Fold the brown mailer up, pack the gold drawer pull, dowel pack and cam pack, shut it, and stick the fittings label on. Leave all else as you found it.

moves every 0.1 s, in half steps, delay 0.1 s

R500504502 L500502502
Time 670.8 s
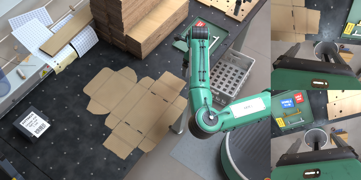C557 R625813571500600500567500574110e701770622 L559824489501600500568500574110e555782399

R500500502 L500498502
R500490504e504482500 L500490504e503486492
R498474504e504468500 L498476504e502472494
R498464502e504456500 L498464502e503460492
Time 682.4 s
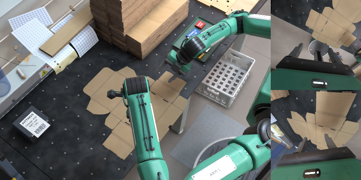C557 R526835484444582490578548459052e619818553 L498794411505600506532493594082e516747319

R500554502500500500472 L480542527509468493490
R500554502 L480542527509466491500
R498550502 L478542526511466491490
R498532502 L478542524511468493500
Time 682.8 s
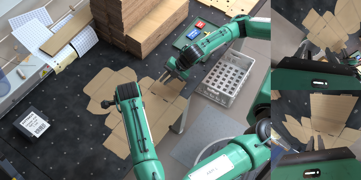C557 R526846484444582490578548459013e623823551 L494803416509599514507485599062e514750321

L478542522509468493491
L478542524509468493500
L478542526509466493490
L478542524509466491500
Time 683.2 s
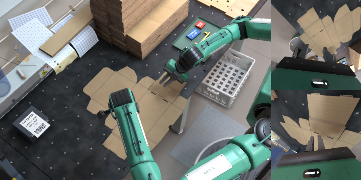C557 R526849483444582490578548459013e624824551 L490812421511597523482479596043e513754322

L478542524511466491490e502510496
L478544524511468493500e502508496
Re490496499 L480542525509468493490e500518498
L480546525509468493500e500522498
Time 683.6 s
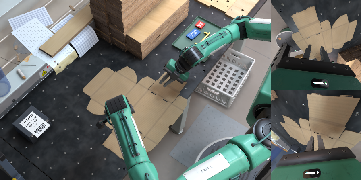C557 R526849483444582490578548459013e624825551 L485821425510594532457475587023e512756323

L480554523509466493492
L487568517509468493500
L493582512507474492500
L504594500504484496500
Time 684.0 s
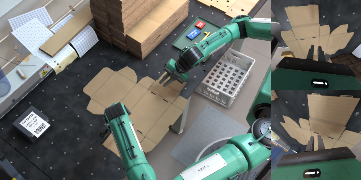C557 R526849484444582490578548459013e624824551 L482834429507591540436473572014e511761325

L513592491e507528490
L511556491
L504520498
hold
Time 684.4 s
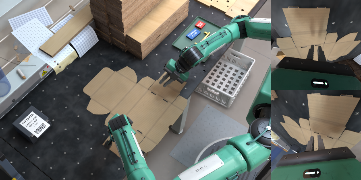C557 R526848483444582490578548459013e624824551 L484849427506591542432473569014e511767325

hold
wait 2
L498502504
L498502506
hold
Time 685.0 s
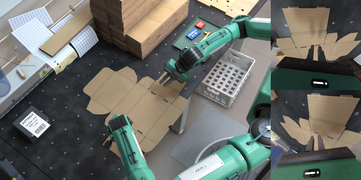C557 R526849484444582490578548459013e624824551 L483849428506591542433473569014e511767325

hold
hold
R502538500e512534473 L500532504500498500500
R504568498e525552462 L499560508
R502558498 L500552506
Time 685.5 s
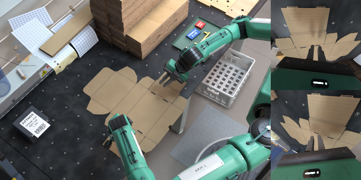C557 R526851483444582490578548460013e625826550 L483851428506591542432473568014e511768326

R498528502 L500526504
R500516504 L500514502
R502512502 L502512502
R504512498 L502508498
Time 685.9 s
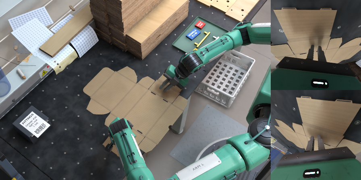C557 R526859483444582490578548459013e629831546 L483859429506591542432473568014e510771328

R509512493 L507506492
R511510487 L509506489
R511510485 L507506486
R507510490 L505506492
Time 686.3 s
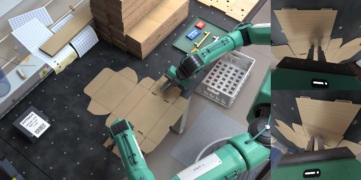C557 R527859481443582490577549459012e629832546 L484859427505590542432472568014e511771326

R504510496
hold
hold
R510482473498500500508e493530459 L494482524500498494510
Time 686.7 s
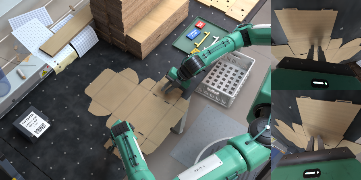C557 R528859480443582490577549459012e629832545 L485859426505590542432472568014e511771325

R518458443498502504524e494556421 L484462549501498488533
R522464419497504512500e504570396 L477468572503496480500
R525486412499506516516e521578377 L474488582506496472525
R527500406499506518500e536578362 L473500588506496470500
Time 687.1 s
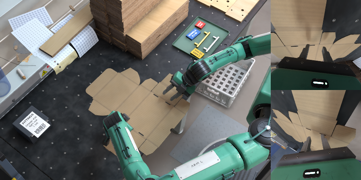C557 R532853467439578490574553458046e630842533 L481853437515589544428479566056e508771332

R529502404499506518516e543568359 L473500588506494470525
R527502406501506518500e550554359 L474500586506494470500
R523510409499506516503e547536375 L474504586506494472514
R504540424499504512500e544524391 L474520580504496478500
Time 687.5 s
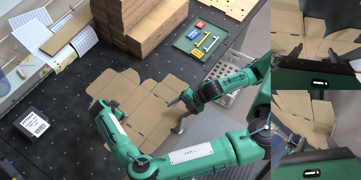C557 R538853445429570493564561454072e641857505 L475853455532581549422493563102e502777352

R482566451500502506500e528514424 L477536568503496484500
R452560492e490502471 L485536541
R436534527500500502492e462492505 L493524514500498498500
R456494529e461492507 L496514502
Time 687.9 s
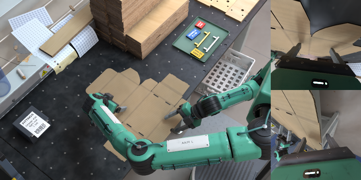C557 R532863438426567494561564453072e646860490 L471859467539576551421500561104e501785369

R487462511500500500484e468494496
R498440506e467496488
R493434508498500500486e461494487
R489434509e457490487
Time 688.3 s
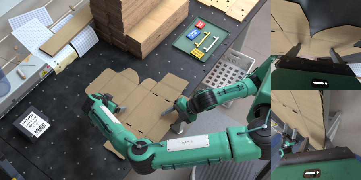C557 R528854440425566494561564453041e640858491 L471859467539576551420500560103e501785370

R485434513500500500486e451488488
R481436517e449486488
R476438522500500500489e444484492
R472442524e444480494
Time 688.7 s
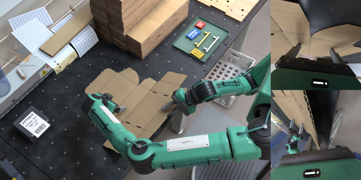C557 R525840443425566494561564453014e631856490 L471858467540576551420501560104e501785370

R470448528e446480496
R479468518
hold
L502510500
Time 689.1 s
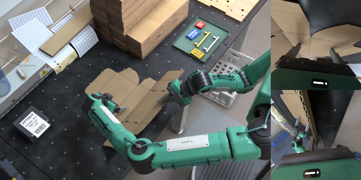C557 R520831447425566494561564453012e622853490 L471858467540576551420501560104e501785370

R500502502500500500488
hold
hold
hold
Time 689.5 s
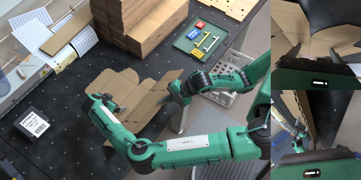C557 R520831446425566494561564453002e622853490 L471858467540576551420501560103e501785370

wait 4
R489494511489500487500
R479486518480500474500e447476478
R472480522474500468500e428464501
R472482522474500468500e429460509
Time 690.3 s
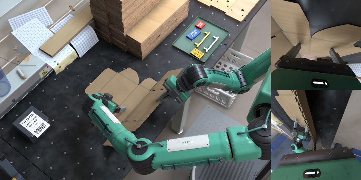C557 R518829449434574487568552448002e617851489 L471859467540576551420501560104e501785370

R472482524476500470500e436462493
R474484522476500470500e443464486
R474488520474500470500e443460506
R474490520474500468500e444454530
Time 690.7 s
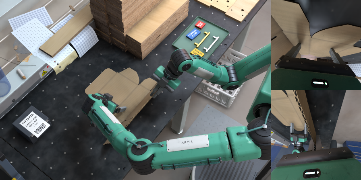C557 R512825453452584474577526441002e605843490 L471859467540576551420501560104e501785370

R474492522474500468500e447452542
R474492522474500468500e451450544
R474494520476500470500e455448545
R474496520476500470500e460452531
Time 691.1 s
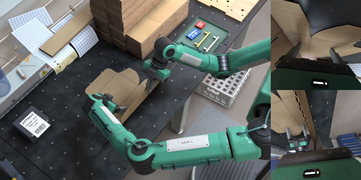C557 R507823457471586458579497439002e594834499 L471859467539576551420501560104e501785370

R474498520474498468500e460452525
R477498518476498470500e464452527 L498504498
R485500511485498481500e477466516 L487490481502500500500
R500504502e492486503 L475476460504500498500
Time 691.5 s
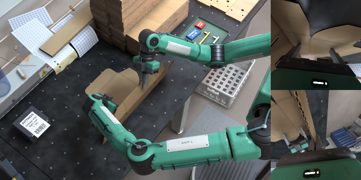C557 R502822461489582444575470441002e587824507 L471859466540576551420501560104e501785369

R525518482495500492500e508510499 L466472445508500495500
R547534465489500487500e521530488 L466480439511502493500
R551548464487500483500 L467488437511502491500
R547558467489498485500 L466490441513500489500
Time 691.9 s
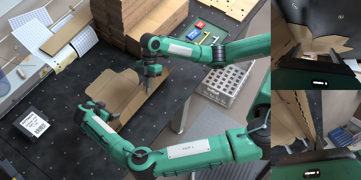C557 R508825456495580440573462443002e589826508 L464853454543571556421500561104e502785362

R542568471489498487500 L464498439513500487500
R538570473491500487500 L465500437515500487496
R525564482493500489500 L466504439517500487500
R515560493493500491500 L468508443517500487500
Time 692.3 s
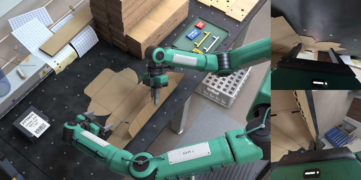C557 R517838449502576435569452447002e597835503 L456852440549560563421500561100e503788359

R506558500495500492500 L480508466511500491500
R502558504495500492500 L495506492
R500556504495500492500
R498552504495500492500 L502502502500500500500
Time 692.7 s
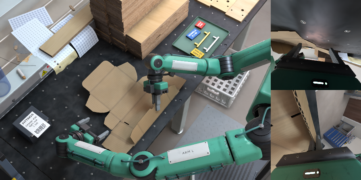C557 R518850448507572431567445449002e602839501 L452853433552553567421500561100e504792362

R496532504
R498514504
hold
hold
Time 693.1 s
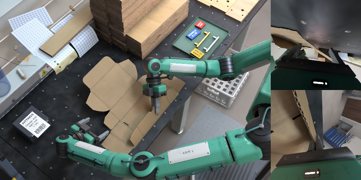C557 R518855448508571430565443450002e602840500 L452853433552553567421500561100e504792362

R502500500509500511500
R502498498518500523500 L502502506
R506496496522500528500 L510502521502500498500
R506498496522500528500 L517504535504500496500
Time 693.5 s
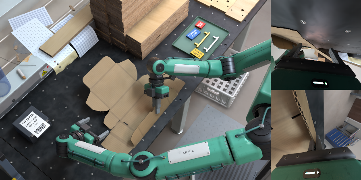C557 R518855448499577437571456445002e604841501 L453853434552553568421500561100e504792362

R506500496522500528500 L523504542504500496500
R508500497522500528500e515506513 L527500542
R508500497522500528500 L527500538
R508500497520500526500 L528496532500502500500
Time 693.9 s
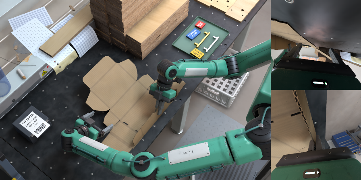C557 R520854447481585451578482440002e610844505 L458853442553550569421500561100e505794362

R506500498513500515500 L527478514500508498500
R502502500 L525460494502514498500
L525456482504518496500
L530462478504520496500
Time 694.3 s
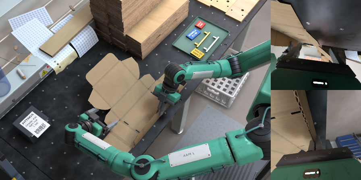C557 R521854446472586458578495438002e613845506 L464847443558549565425500566100e505793359

L540470477507526492500
L552478480507528490490
L558496502507520490500
L557512522507508492470
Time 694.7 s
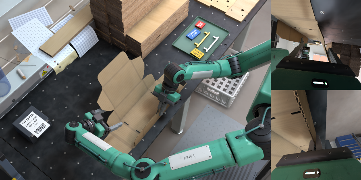C557 R521854446473586457579494439002e613845506 L473841439571543556437500578090e505791355

L544530531504496494500e509518487
L530540532500488498460
L516538531500480500500
L510534529498474498472
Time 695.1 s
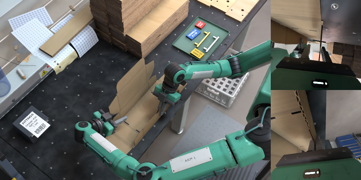C557 R521854446473586457579494439003e613845506 L481847444569539561434500575030e507794352

L494520524494472494500e514520475
L489512519491476489500e511518485
L489506513492486493500e506512494
L496502506496494498500
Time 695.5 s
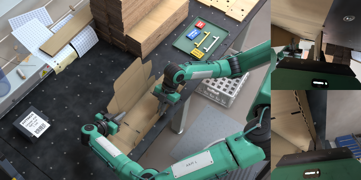C557 R521854446474586457579494439002e612845506 L480850449559538571422507562012e509798348

hold
L500504502498500500488
hold
hold
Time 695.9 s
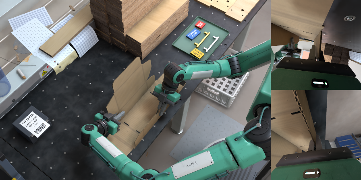C557 R521854446473586458579495439002e612845506 L480850449559539571421508561003e509799348

hold
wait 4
R500500500 L498504502
hold
hold
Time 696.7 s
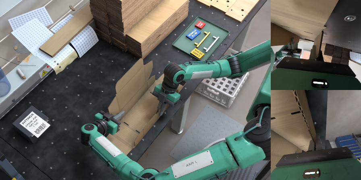C557 R521854446473586458579495439002e612845506 L480850449559539571421508561003e509799349

hold
R506500504497500508526 L498506504
R513498513495500516540 L498508504
R531496540487500519533
